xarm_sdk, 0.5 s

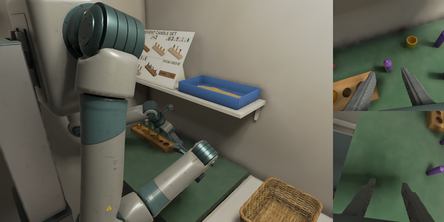R 336 -213 97, 18 47 -87, 98 1 21, 59. L 534 33 104, 56 -8 -82, -16 -99 -1, 58. Base. Camera -149 -649 705, 61 68 -41, 74 -67 0
right.set_servo_cartesian([336.1, -213.5, 96.6, 166.7, -27.2, 96.5])
right.set_gripper_position(391)
left.set_servo_cartesian([534.4, 33.1, 103.8, -179.3, -34.7, -9.4])
left.set_gripper_position(383)
base.move(0.0, 0.0, 0.0)

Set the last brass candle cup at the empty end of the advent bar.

right.set_servo_cartesian([336.1, -213.4, 96.6, 166.7, -27.2, 96.5])
left.set_servo_cartesian([579.4, -46.9, 97.7, -179.8, -34.7, -15.1])
base.move(-0.1, 0.0, 0.0)
